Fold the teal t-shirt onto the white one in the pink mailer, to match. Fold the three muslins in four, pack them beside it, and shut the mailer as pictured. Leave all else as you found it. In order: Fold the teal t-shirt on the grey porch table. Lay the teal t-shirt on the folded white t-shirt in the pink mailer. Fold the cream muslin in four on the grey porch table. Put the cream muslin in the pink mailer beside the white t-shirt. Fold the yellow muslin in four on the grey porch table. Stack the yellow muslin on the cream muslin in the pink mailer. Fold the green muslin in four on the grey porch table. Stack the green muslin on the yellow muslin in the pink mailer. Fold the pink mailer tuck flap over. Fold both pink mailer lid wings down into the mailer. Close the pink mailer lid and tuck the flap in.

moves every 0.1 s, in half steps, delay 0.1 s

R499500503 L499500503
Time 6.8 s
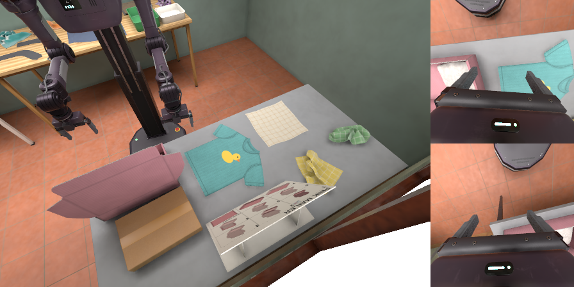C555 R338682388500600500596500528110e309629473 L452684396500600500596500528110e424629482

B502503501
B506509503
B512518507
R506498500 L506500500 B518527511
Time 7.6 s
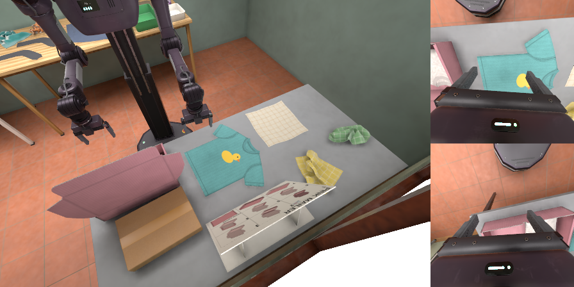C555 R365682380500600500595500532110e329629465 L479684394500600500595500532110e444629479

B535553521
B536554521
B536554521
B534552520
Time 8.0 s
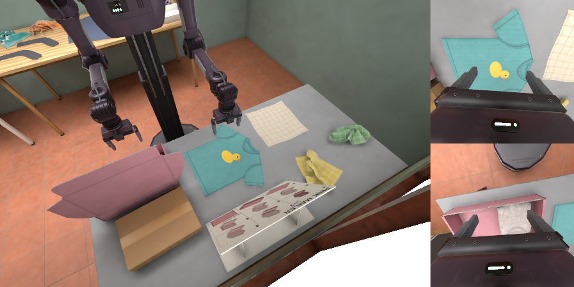C555 R400682372500600500592500538110e357629455 L513684394500600500592500538110e472629476

B531549518
B528543516
B525537514
B520529511
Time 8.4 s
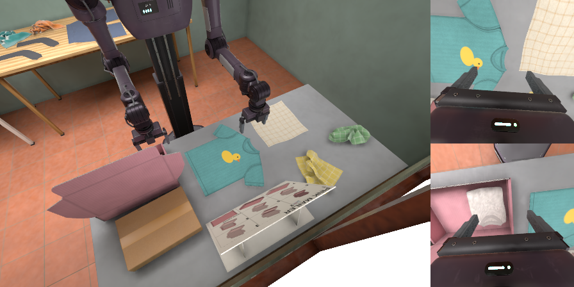C555 R431682368500600500590500543110e385629448 L543684396500600500590500543110e497629476

B514521508
B508512505
hold
hold
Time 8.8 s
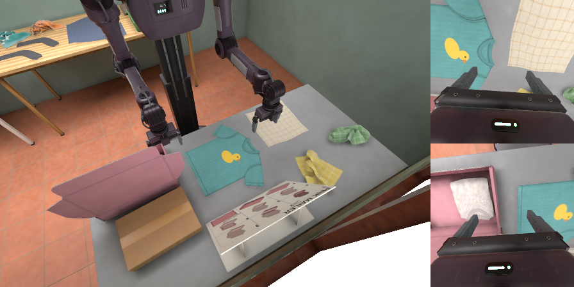C555 R443682366499600500589500545110e397629445 L554684397500600500589500545110e509629476

hold
hold
hold
hold
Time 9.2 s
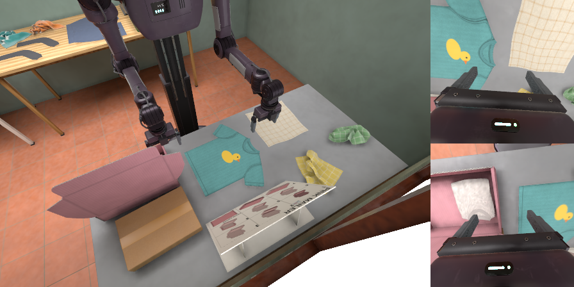C555 R442682366500600500589500545110e397629445 L553684396500600500589500545110e509629476

hold
hold
hold
L498500501
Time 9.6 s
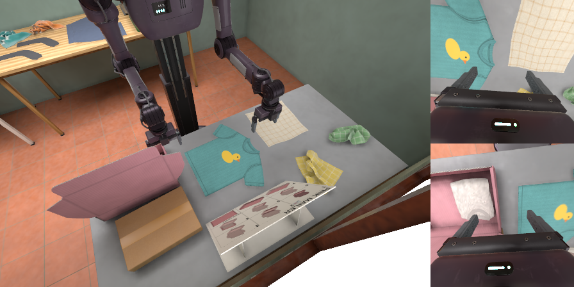C555 R442682366500600500589500545110e397629445 L553684397500600500589500545110e509629476

R501500502500502500496 L499500503500502500496
R505500502498508501500 L495498504500508500500
R508500504498514501492 L491498505500514500492
R510498505498518501500 L489498506500518500500
R513498506498520501488 L488498507500520500492
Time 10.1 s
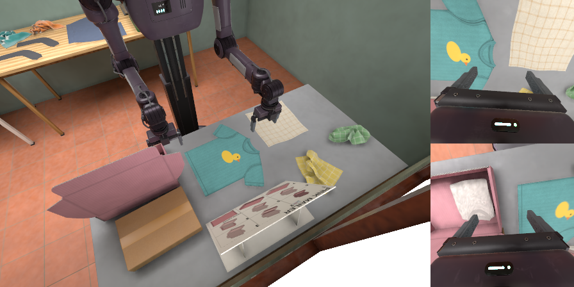C555 R443682367499600499592501540110e397629444 L552684397500600500592500540106e509629476

R515500505496522501500 L486498507500522500500
R515502505496526499496 L485500505500526500495
R515500507496528499500 L485500505500528500500
R516500509496530501497 L484498508500530500496
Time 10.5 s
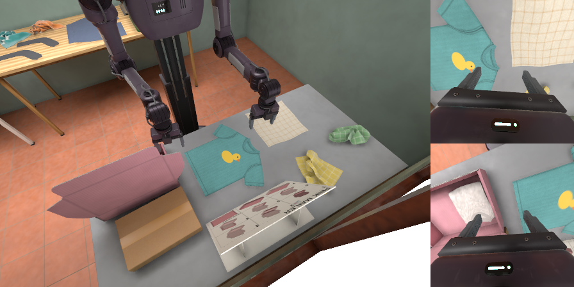C555 R446682367499600497597502523094e394629442 L550684398500600500597500523093e508629478

R517500506496532501500 L482498509500532500500
R517500506496532501496 L482498509498534501496
R519500506496534501500 L482498509498534501500
R520500508496536501496 L482498509500536500496
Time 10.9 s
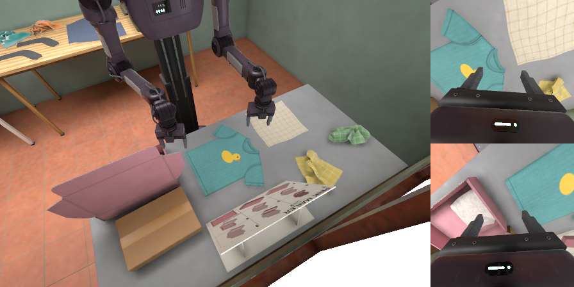C555 R450683369496600495600503499087e392629438 L546684399500600500600500499085e506629480

R520500508496536501500 L482498509500536500500
R520500508496536499496 L480500509500536500496
R520500508496536499500 L480500509500538500500
R520498508496538501496 L482498509500538500496
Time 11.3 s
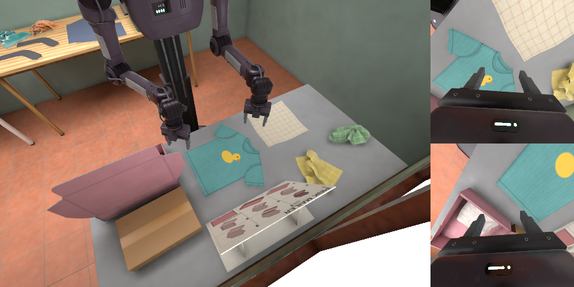C555 R455683370494600493596504471079e392629433 L542684401500600500596500471077e504630482

R520500508496536501500 L482498509500536500500
R520500508494534502496 L482498509500536500496
R520500508494534502500 L482498509500534500500
R517500506496534501496 L482498509500532500496
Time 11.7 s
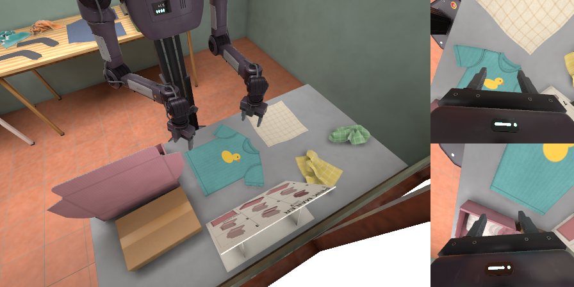C555 R460683371491599492584503446071e393628427 L538684403500600500584500445069e502630484

R517500506497532499500 L482498509500532500500
R517498506496530499497 L484500508500530500495
R517498506496526501500 L486500507500526500500
R515500505498524501496 L486498507500524500496
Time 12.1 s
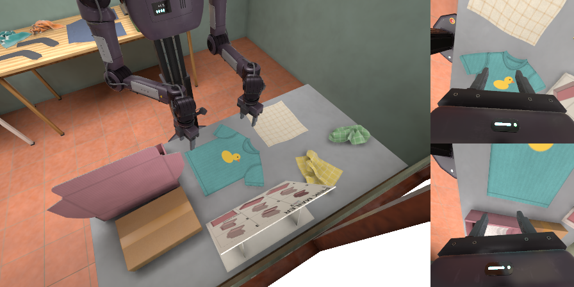C555 R464683373488599491568502426064e396628422 L534683404500600500568500427060e500630486

R513500506498522501500 L488498507500522500500
R511500507498520501496 L488498507500520500496
R510498505498516501500 L489498506500518500500
R508500504498514501496 L491500505500514500496
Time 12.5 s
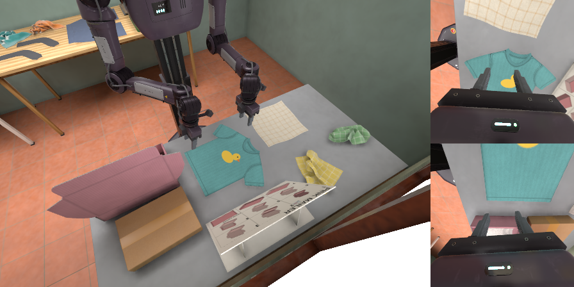C555 R467683374486599492554501416056e399628419 L531683405500600500554500416052e499630487

R506500504498510501500 L493500505500510500500
R504500505498508501500 L495498504500508500500
hold
hold
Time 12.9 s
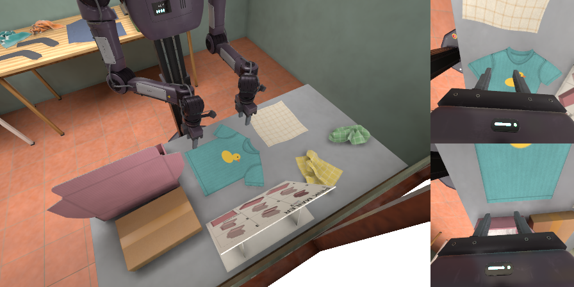C555 R468683374484598492546500411052e400627417 L530683406500600500546500411048e499630487

hold
hold
hold
R499498503
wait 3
R499506503e499506503 L499506503e497506499
R499520503e499520503 L499520503e497520499
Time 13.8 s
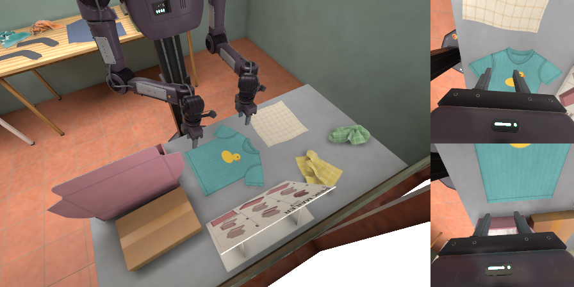C555 R468683374484598492546500411052e400627417 L530683406500600500546500411048e498630487

R499534503e501536502 L498534501e499534498
R498546501e503542503 L498546501e503542501
R500550500e504544505 L498550501e505542502
R501546502e504542505 L499546503e503542501
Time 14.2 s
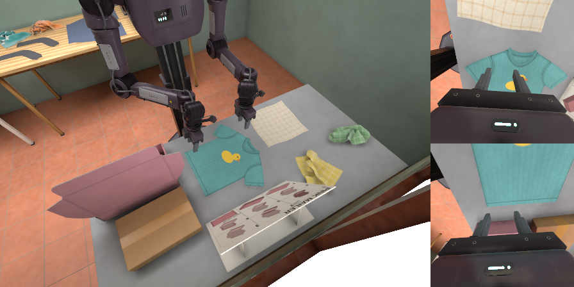C555 R468692374484598492546500411052e400634418 L530692406500600500546500411048e499636487

R499540503e501540502 L501540502e500540500
R498536501e499540498 L501536502e497540499
R498526501e497538492 L499526503e490540497
Re497522492 L498512501e492524496
